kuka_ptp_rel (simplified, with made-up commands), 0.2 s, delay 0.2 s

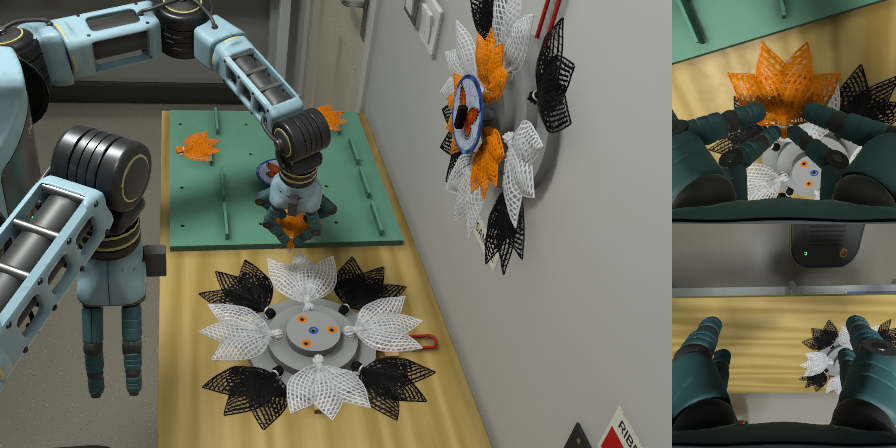R joints 3 99 38 142 -50 106 151, 249 -263 301, 0 0 -100, 0 100 0, 112, tips 19 -66 131, 19 66 131, -19 66 131, -19 -66 131. L joints 98 29 -106 92 -90 86 47, 501 137 112, 4 17 -98, 97 -25 -1, 28, tips 19 22 109, 19 -22 109, -19 -10 130, -19 11 130. Torso joints 684. Base. Camera 323 -842 926, 20 76 -62, 98 -16 11

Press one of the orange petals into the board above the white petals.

L: PTP_REL {A1 -1.90, A2 -7.62, A3 0.63, A4 -8.13, A5 1.70, A6 0.69, A7 12.80}
L: GRIP(27.4)
